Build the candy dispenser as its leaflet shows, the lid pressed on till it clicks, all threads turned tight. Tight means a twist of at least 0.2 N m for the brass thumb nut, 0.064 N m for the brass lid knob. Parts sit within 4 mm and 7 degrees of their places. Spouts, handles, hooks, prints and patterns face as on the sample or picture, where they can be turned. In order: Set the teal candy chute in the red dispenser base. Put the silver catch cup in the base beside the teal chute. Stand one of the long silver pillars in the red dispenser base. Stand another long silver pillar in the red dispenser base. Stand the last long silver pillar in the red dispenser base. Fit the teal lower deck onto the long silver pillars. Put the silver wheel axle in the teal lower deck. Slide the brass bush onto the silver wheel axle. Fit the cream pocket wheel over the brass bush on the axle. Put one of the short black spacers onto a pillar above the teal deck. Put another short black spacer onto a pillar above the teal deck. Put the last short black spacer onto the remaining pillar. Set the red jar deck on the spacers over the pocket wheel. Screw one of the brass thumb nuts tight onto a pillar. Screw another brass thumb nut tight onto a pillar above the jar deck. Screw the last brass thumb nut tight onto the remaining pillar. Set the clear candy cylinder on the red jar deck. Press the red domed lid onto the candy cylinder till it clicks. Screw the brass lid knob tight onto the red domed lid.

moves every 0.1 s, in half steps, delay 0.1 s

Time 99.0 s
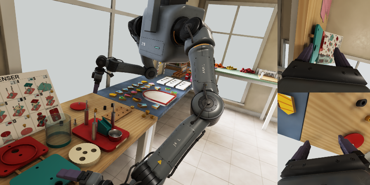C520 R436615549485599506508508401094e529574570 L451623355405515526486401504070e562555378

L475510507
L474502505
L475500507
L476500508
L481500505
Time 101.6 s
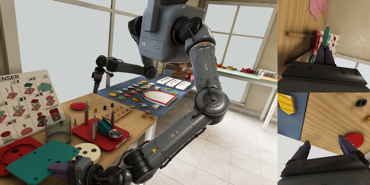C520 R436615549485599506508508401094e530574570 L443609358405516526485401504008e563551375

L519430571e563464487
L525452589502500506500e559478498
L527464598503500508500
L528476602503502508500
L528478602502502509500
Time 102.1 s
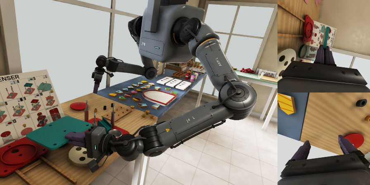C520 R436615549485599506508508401094e529575570 L450594380404511525489401503008e579542372

L528482602503500508500
L528482602503500508500
L528482602
L528482599502502506500
L529482601503502508500
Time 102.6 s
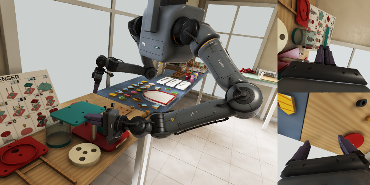C520 R436615549485599506508508401094e529574570 L458589407403506525494400502008e587543375

L528482602503500508500
L526482601503500508500
L527486595502500506500
L521500577502500506500
L515516556
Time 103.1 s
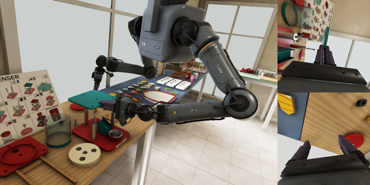C520 R436615549485599506508508401094e529574570 L466585434403501525499400500008e591549382

L507524530
L503522508
L500512500
hold
L500498500501500502500
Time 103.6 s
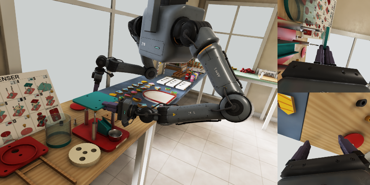C520 R436615549485599506508508401094e529574570 L467590440403500525500400500008e592554386

hold
hold
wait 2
L499502498
L497506500
L497508500501502502500
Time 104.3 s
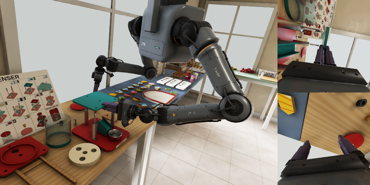C520 R436615549485599506508508401094e529574570 L467591439403500525500400500008e592554387

L499510498
L499510498
L497508500
L497508500501502502500
L499508498
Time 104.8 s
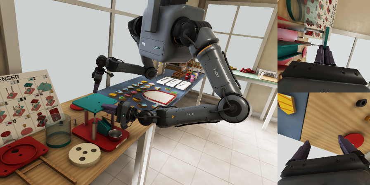C520 R436615549485599506508508401094e529574570 L467594439404500526500400500008e591555387

L502508499
L500508500e494502499
L500508500
hold
hold
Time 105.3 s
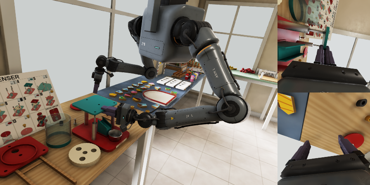C520 R436615549485599506508508401094e529574570 L467596439404499527501400500008e590556387

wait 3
L500506500
L500516500
L501530502
L500540500
L500546500
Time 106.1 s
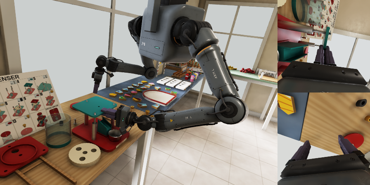C520 R436615549485599506508508401094e529574570 L467600439404497527502400498008e589557389

L500538500
L500524500
L500514500
L500506500
L500502500500500500512
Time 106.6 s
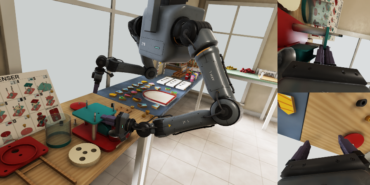C520 R436615549485599506508508401094e529574570 L467608439404499527501400500008e587561392

hold
hold
hold
hold
hold
hold
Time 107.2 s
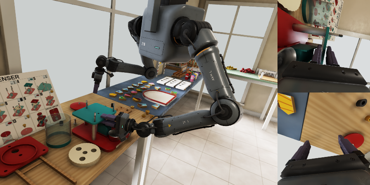C520 R436615549485599506508508401094e529574570 L467608439404499527500400500020e587561392

hold
L509500498
L521500494
L537500489
L546500488
L540500490
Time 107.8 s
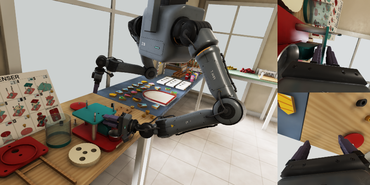C520 R436615549485599506508508401094e529574570 L471608438404500527500400500020e590559391

L528500494
L512500496
hold
hold
hold
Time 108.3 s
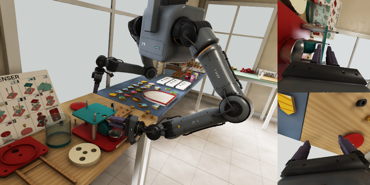C520 R436615549485599506508508401094e529574570 L477608436404499527500400500020e594556390

R500496500 L500496500
R500486500e500486500 L500486500e499486498
R500472500e500470500 L500472500e497470500
R500460500e500460500 L500460500e500460500
R500452500e498460501 L500450500e502456496
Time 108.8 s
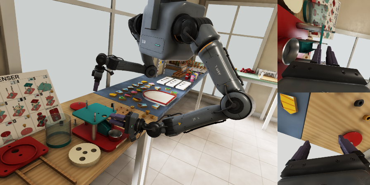C520 R436610549485599506508508401094e529571570 L477604436404499527501400500020e594552389

R500452500e498460501 L500452500e502456496
R500458500e498460501 L500458500e500458500
R500460500e500460500 L500462500e500460500
R500462500e500460500 L500462500e498462501
R500458500e500460500 L500460500e500460500
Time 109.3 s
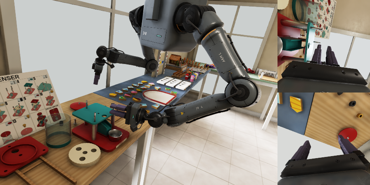C520 R436598549485599506508508401094e529560570 L477591436404499527501400500020e594541389

R500460500e500460500 L500460500e500460500
R500462500e500460500 L500462500e500460500
R500462500e500460500 L500462500e500462500
R500462500e500460500 L500462500e500460500
R500468500e502460499 L500468500e498464504
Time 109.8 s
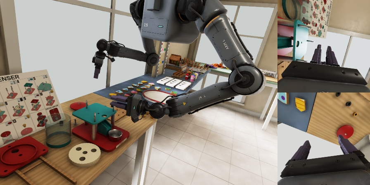C520 R436587549485599506508508401094e529549570 L477580436404499527501400500020e594530389

R500480500e502466496 L500480500e498474507
Le498488504
R500500500
hold
hold
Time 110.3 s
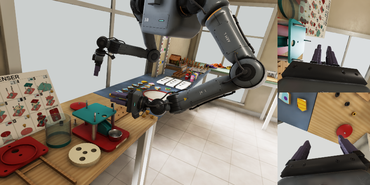C520 R436583549485599506508508401094e530542570 L477577436404499527501400500020e593524390

hold
B499502503
B496509515
B491520532
B486530548
B483536558
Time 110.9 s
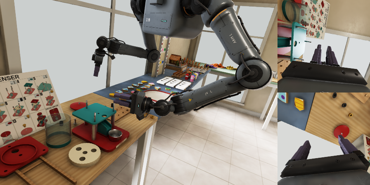C520 R437583541485599506513508401094e530543567 L484577431403499523501400500020e602524390

B483537560
B485534554
B488526542
B493515524
hold
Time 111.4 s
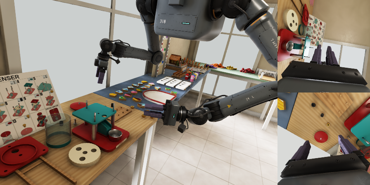C520 R448583509484599502533508406094e533543553 L517577410400500502500400500020e640524394

hold
hold
hold
hold
hold
